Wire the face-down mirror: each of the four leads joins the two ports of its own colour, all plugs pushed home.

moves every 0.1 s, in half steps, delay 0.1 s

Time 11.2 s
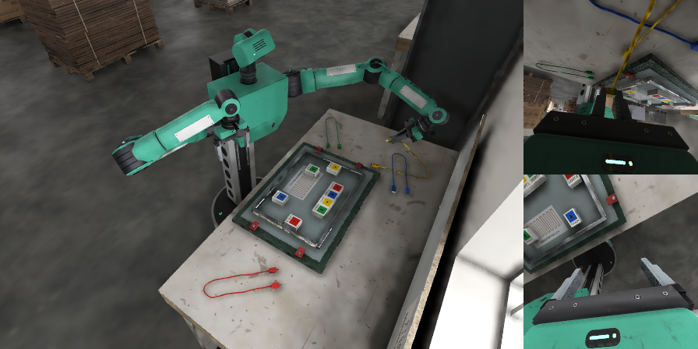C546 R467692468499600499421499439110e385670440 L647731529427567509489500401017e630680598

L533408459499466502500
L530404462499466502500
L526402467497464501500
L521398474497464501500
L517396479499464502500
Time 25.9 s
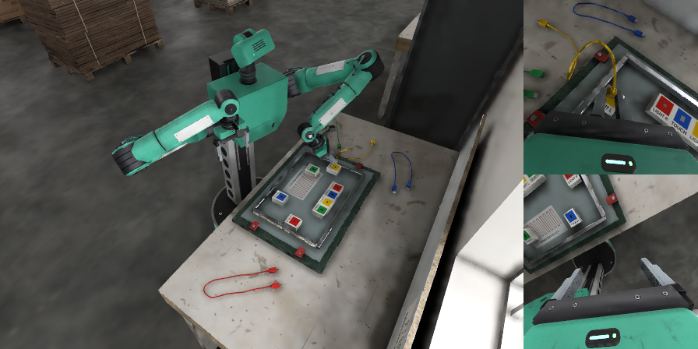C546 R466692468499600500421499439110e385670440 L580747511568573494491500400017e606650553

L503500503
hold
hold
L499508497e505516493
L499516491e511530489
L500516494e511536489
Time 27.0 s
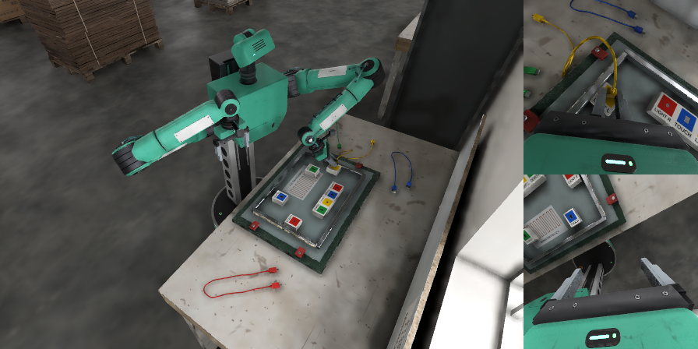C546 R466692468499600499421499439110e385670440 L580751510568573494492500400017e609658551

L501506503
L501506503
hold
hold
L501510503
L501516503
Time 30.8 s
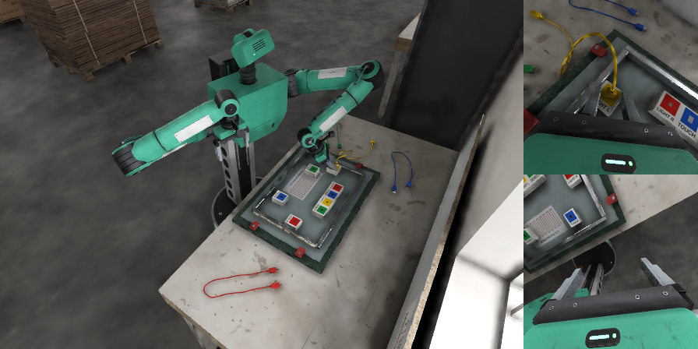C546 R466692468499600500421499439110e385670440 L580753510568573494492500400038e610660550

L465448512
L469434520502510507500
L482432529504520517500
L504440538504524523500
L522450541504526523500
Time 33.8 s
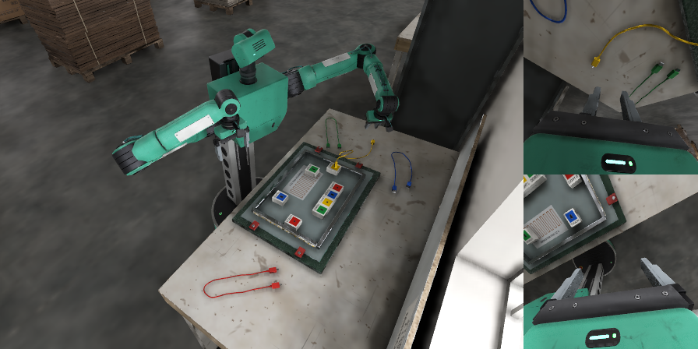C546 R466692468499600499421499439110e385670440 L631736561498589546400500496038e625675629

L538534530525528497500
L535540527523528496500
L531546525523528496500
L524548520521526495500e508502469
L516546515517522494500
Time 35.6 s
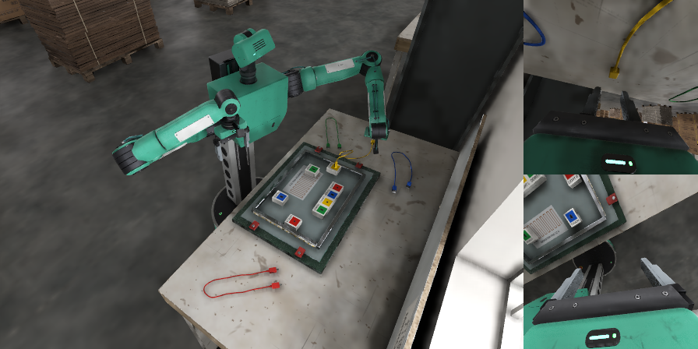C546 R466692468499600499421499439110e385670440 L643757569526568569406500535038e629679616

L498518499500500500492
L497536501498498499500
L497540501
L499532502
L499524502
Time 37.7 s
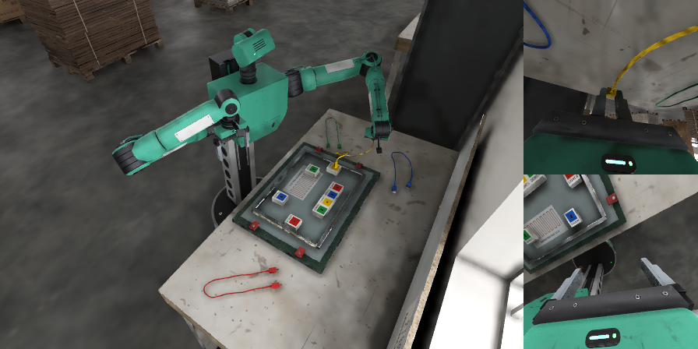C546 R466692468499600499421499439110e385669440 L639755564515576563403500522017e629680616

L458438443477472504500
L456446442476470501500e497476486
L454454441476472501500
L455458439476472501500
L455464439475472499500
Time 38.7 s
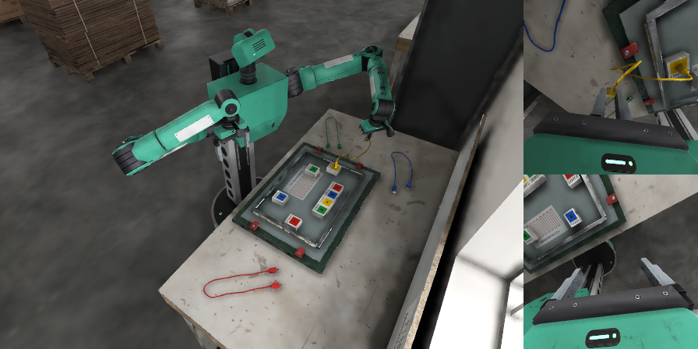C546 R466692468499600499421499439110e385670440 L615732530493597523405500468017e627670611

L455482439476472490500
L454484441478472489500
L456484442478472489500
L457486440479472487500e494476461
L455490439480472486500e491470451
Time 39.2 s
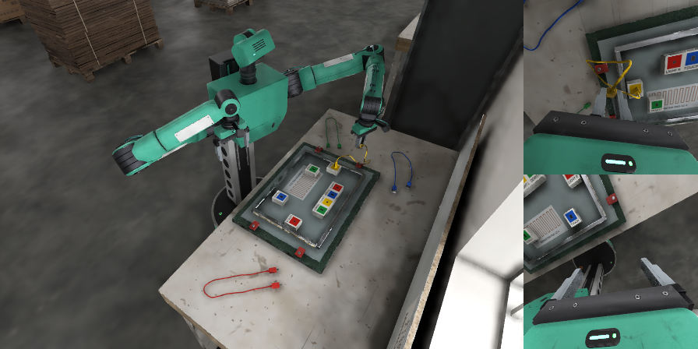C546 R466692468499600499421499439110e385670440 L602727513500600501417500444017e627666604

L453492439480474486500e490472444
L455492439481474484500e486472438
L455494439481472482500e479468427
L453498439483472483500e474468419
L454500437485472483500e468468412
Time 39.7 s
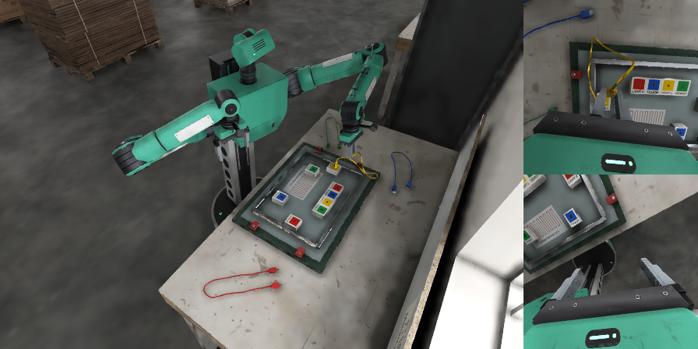C546 R466692468499600499421499439110e385670440 L590726495518597486435501424017e622657588

L455502435486472482500e459470402
L455504435487472480500e450472397
L452508436487472478500e442478391
L451514433487472478500e433488386
L454520432489472479500e425498384
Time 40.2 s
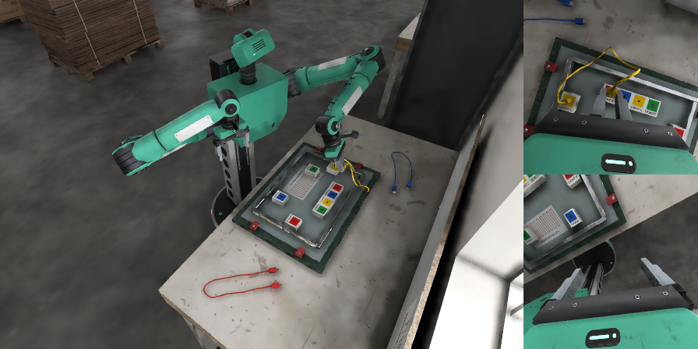C546 R466692468499600499421499439110e385670440 L576728476541590482459501409017e610649560

L454528432492472477500e416506385
L453536434492474477500e409520387
L460542443492476477500e418532403
L471548459495480481500e429542418
L482550476497484486500e446540440
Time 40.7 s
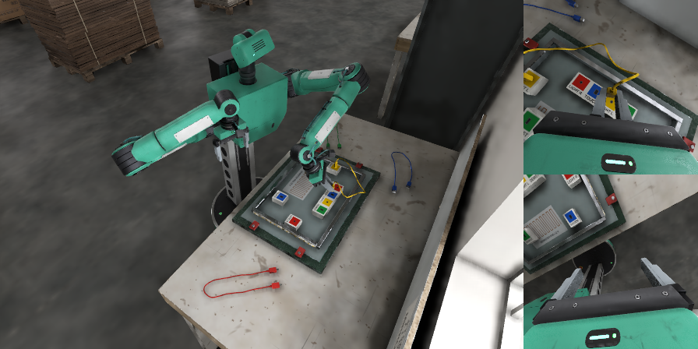C546 R466692467499600500421499439110e385670440 L564738459562578490483500401017e587652530

L492544488498488488500
L499526497498494493500
L499506502498498499500
hold
hold
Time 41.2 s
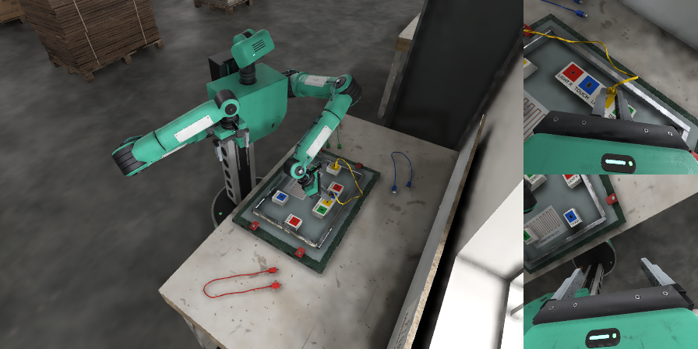C546 R466692468499600500421499439110e385669440 L562746456568573494491500400017e578659520

hold
hold
hold
L502500505
hold
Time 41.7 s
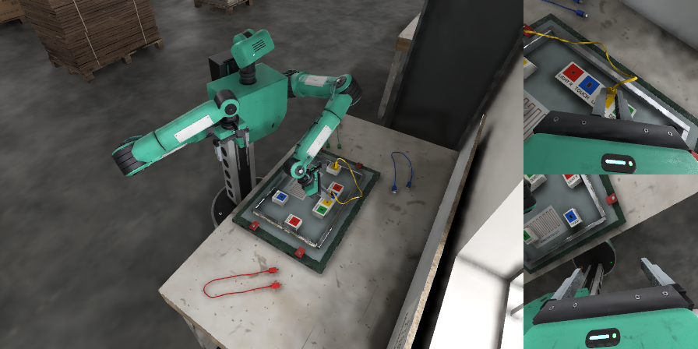C546 R466692467499600500421499439110e385670440 L562746456568573494491500400017e578659520

hold
hold
L499510508
L496520511501500503500
L496518509
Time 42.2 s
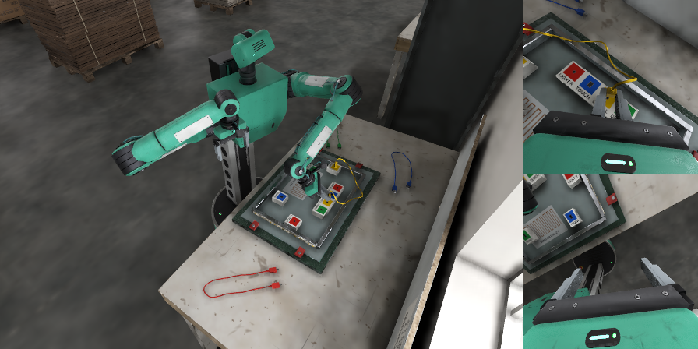C546 R466692468499600500421499439110e385669440 L562748457568573494491500400017e578659520

L500512504
L501508503
L499506502
L499506502
L500508504
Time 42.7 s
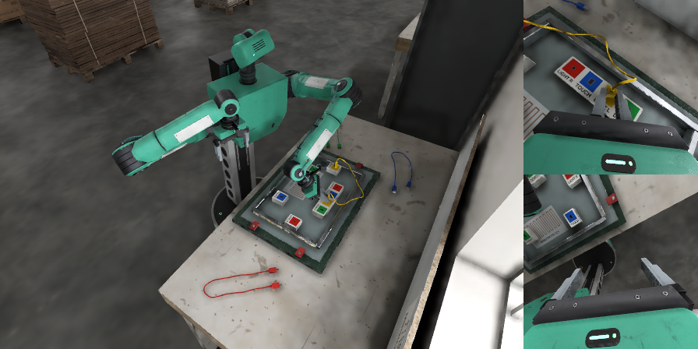C546 R466692468499600500421499439110e385669440 L561751457567574494491501400017e579662520

hold
hold
L501504503
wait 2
L501510503
L501514503
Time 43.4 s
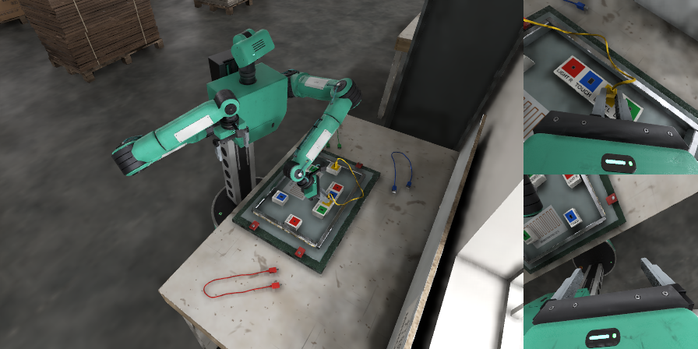C546 R466692468499600499421499439110e385670440 L561752457567574494491500400017e579662519

L501518503
L501522503
L501524503
L501520503e498508495
hold
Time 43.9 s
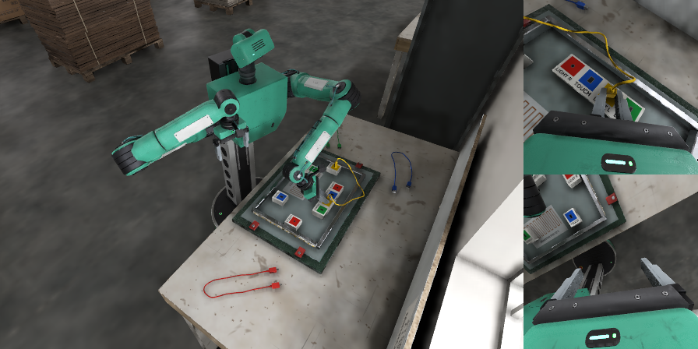C546 R466692468499600499421499439110e385670440 L561753457569573494491500400017e578664518

hold
hold
hold
L501512503
L501506503
L501500503
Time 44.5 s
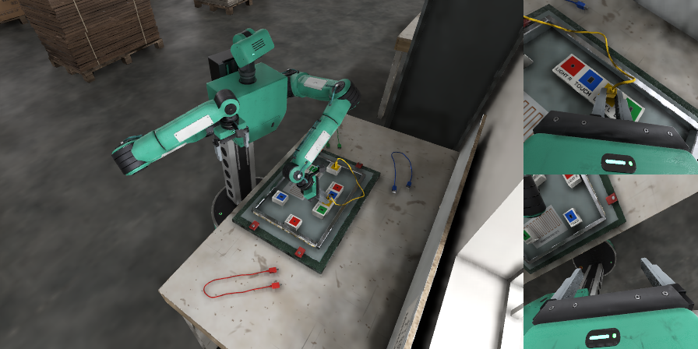C546 R466692468499600500421499439110e385669440 L561753457568573494491500400017e578663518

L499496502
hold
hold
L499496502500500500521
hold
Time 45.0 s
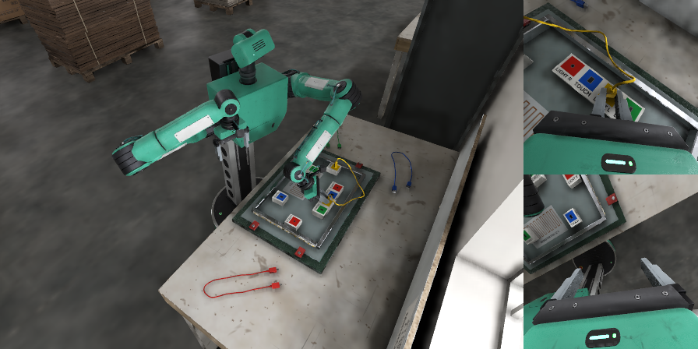C546 R466692468499600500421499439110e385669440 L561753457567574495491501400017e578663519

hold
hold
L491484505
L473458509
L471436512500496506500
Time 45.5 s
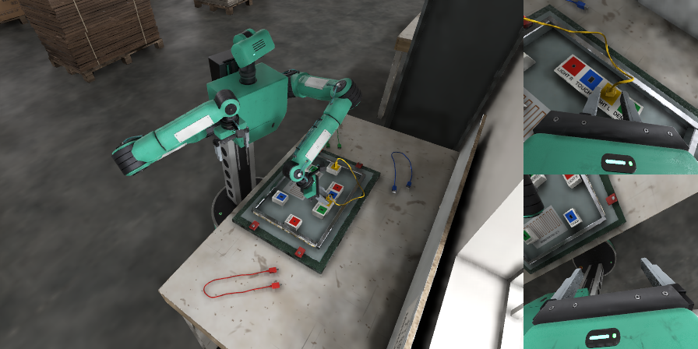C546 R466692467499600500421499439110e385669440 L560751457567574495491501400038e578662519

L490424520500486515500e521464530
L516426524499480523500e543466545
L541442527500478528500e560480554
L555458528499478530500
L561468526497478529500
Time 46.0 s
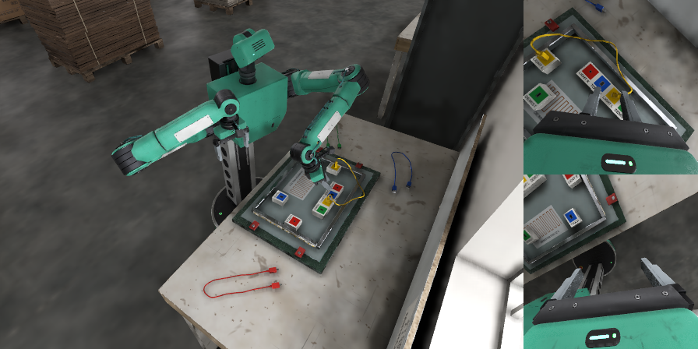C546 R466692468499600500421499439110e385669440 L563733463552585504506500400038e586653529

L561476524495478528500
L562482522495478528500
L560488522493478528500
L562492522492476527500e551518557
L562492522492476527500
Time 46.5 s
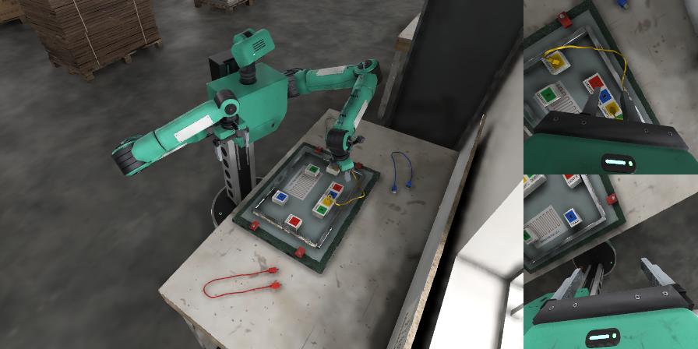C546 R466692468499600500421499439110e385669440 L580727468525596507527500404038e605656546

L560494522489478528500
L558498521487478527500
L561502520488478525500
L559504519488478525500
L557504518486478525500
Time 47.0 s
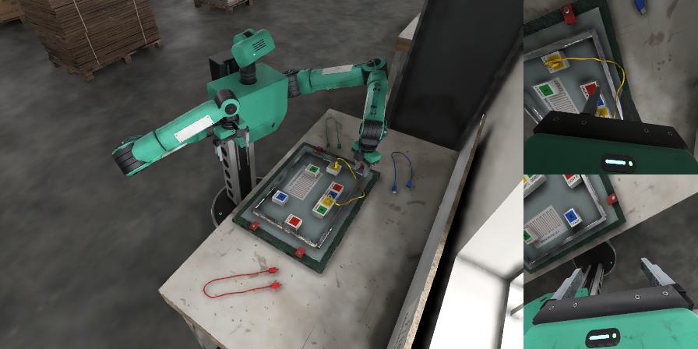C546 R466692468499600500421499439110e385670440 L597727473499600500547500412038e618663563

L557506520484478524500e529532557
L557508520482478523500e526532560
L557510520480478522500e524536559
L557512518481478521500
L557516518481478521500
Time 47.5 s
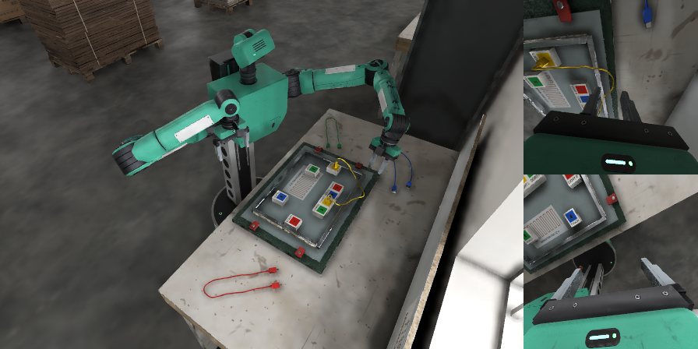C546 R466692468499600500421499439110e385670440 L613729478478596481565500424038e626673580

L555518518479478520500
L555522518477478519500
L555524518477478519500
L555528519476478516500
L554532517476478516500
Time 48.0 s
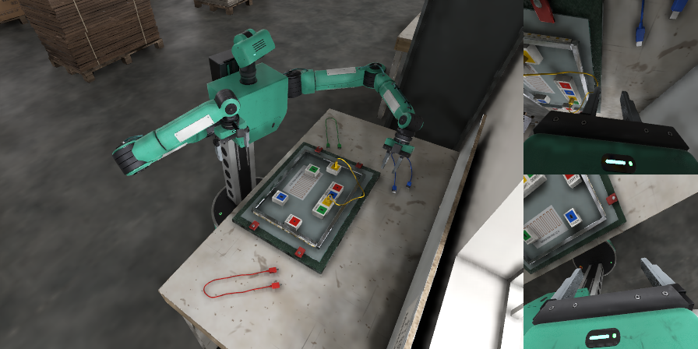C546 R466692468499600499421499439110e385670440 L630736482467584457580500440038e630685597

L552540516474478516500e501540546
L548546515475478514500
L542552514476480512500
L532554512477482510500
L520552508480484507500
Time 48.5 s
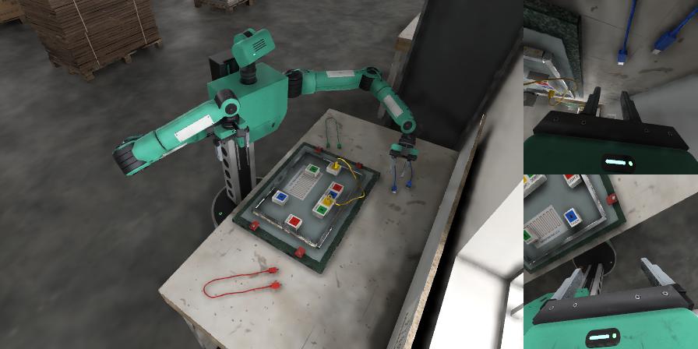C546 R466692468499600499421499439110e385670440 L643749486468567432591500458038e631697610

L511546504483486506500
L503532503490490505500
L499514502
hold
hold
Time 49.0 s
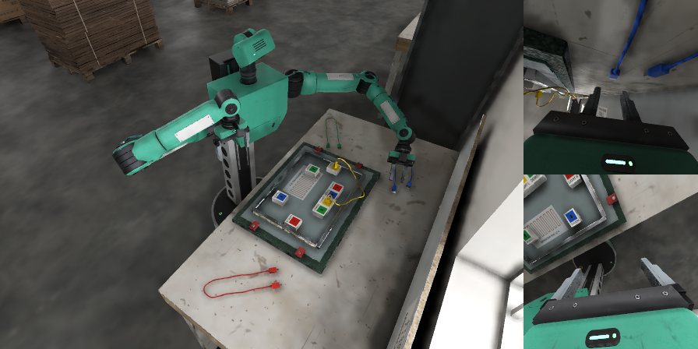C546 R466692468499600499421499439110e385670440 L646758487472558423594500466038e630705615

hold
hold
L497498501498500499500
L496496500
L496496500
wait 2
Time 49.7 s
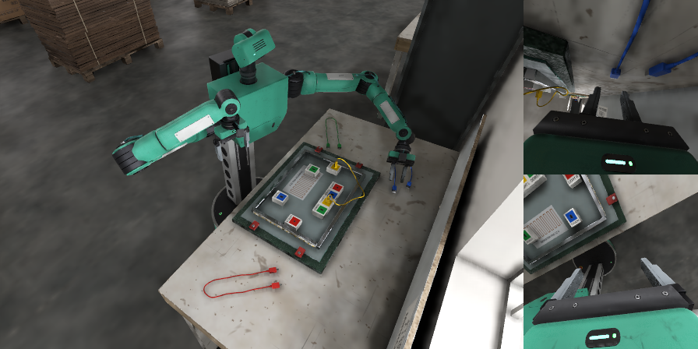C546 R466692468499600499421499439110e385670440 L646757487472557423594500466038e630705615

L498516493500500500492
L499534487
L499538491
L501534498
L499524502e501508487
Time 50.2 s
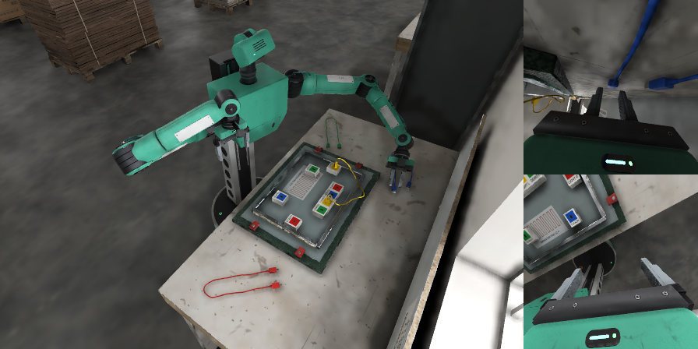C546 R467692468499600499421499439110e385670440 L646765485472557423594500466030e630708612

L497516501
hold
hold
L499500502502500501470
hold
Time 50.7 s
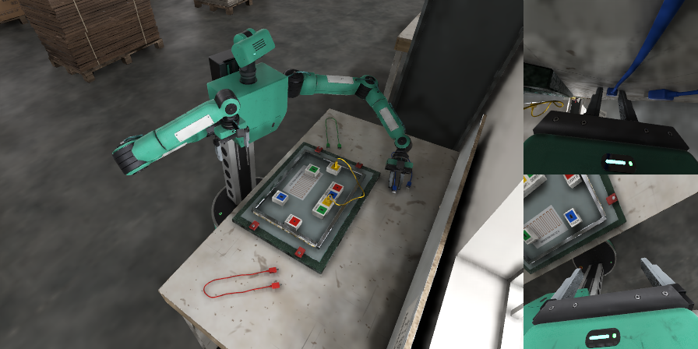C546 R466692468499600499421499439110e385669440 L646768484472557423594500466029e630709611

hold
hold
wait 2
L497482501503510497500
L494462500509520495500
L490450498513526494500
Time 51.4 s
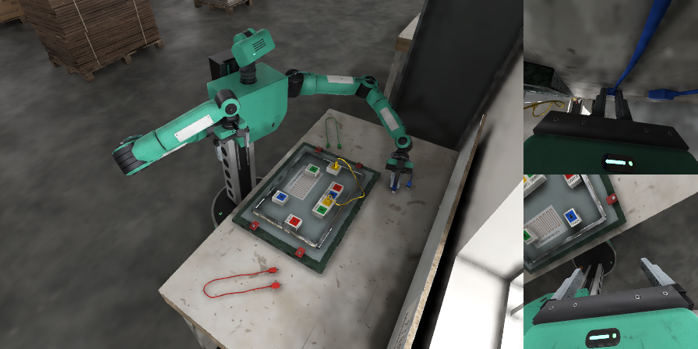C546 R466692468499600499421499439110e385669440 L646767485470559425593500463017e630708610

L486452497514532493500
L484456498514534493500
L482458497514534491500
L482458497513534490500
L480462496511534489500e500470451
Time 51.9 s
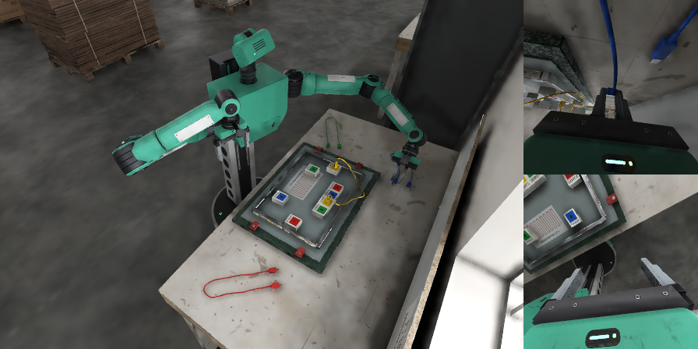C546 R466692468499600499421499439110e385669440 L642754484455569444578500438017e631702600

L478464496511534489500
L476464495511534487500
L475468497511532487500
L475470497510534487500
L475470497508534486500
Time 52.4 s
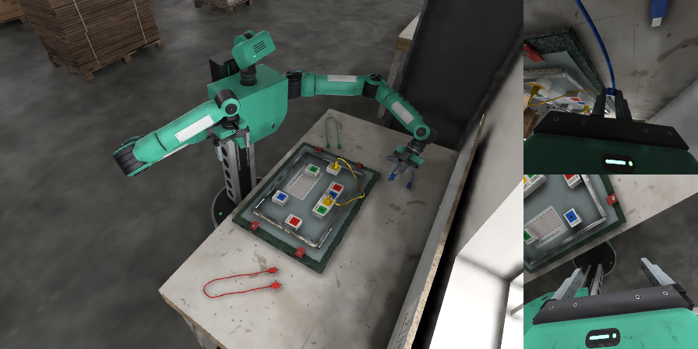C546 R466692468499600499421499439110e385670440 L636745482449579467554500416017e630694588

L474472496506534485500
L472474495506534485500
L472474495506534485500
L472476495504534484500e489472461
L472476495504534484500
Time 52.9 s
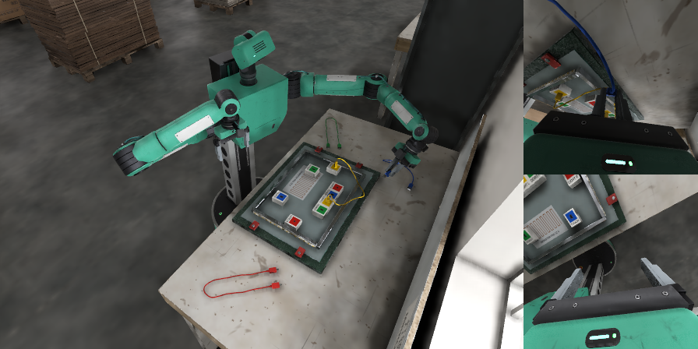C546 R466692468499600499421499439110e385670440 L629738481453588489524500403017e628688577

L471478497501534486500
L470482495501534486500
L472480495500532485500
L469482496500534485500
L469482496498534484500
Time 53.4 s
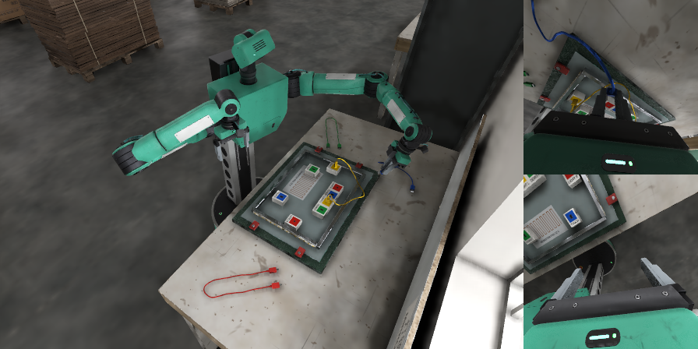C546 R466692468499600500421499439110e385670440 L621733479466594503491500400017e625682570

L470484495498532484500e490478483
L468486494497534486500e490478483
L467486496494534487500
L467488496493534486500
L469488496493534486500
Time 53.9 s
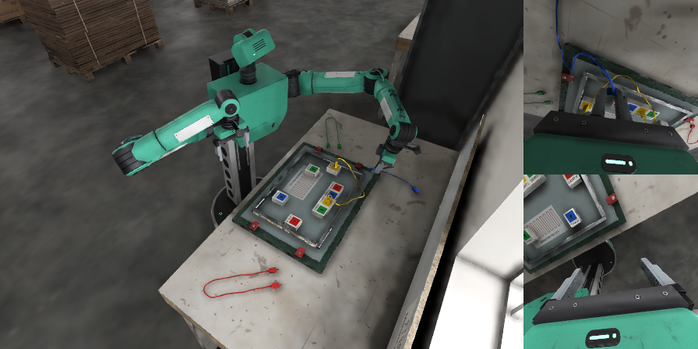C546 R466692468499600500421499439110e385670440 L613729477482598508459500409017e623676567

L467488496493534486500
L466490493492532488500
L465492495491534490500
L467492496489534489500
L467494496489534489500e497488501
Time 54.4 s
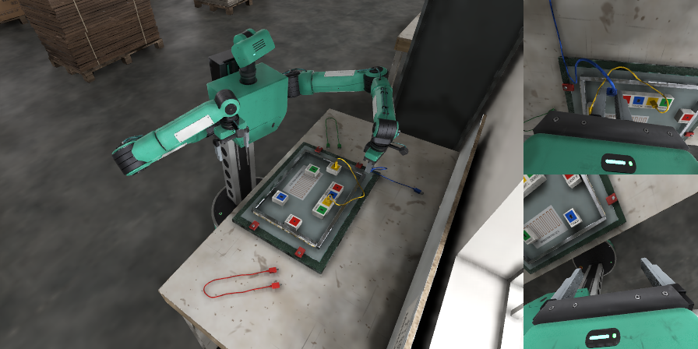C546 R466692468499600500421499439110e385670440 L604727475496600504432500426017e622674566

L467494496488534491500
L465496495487534490500
L465498495486534492500
L465500495488532493500
L465500495487532495500
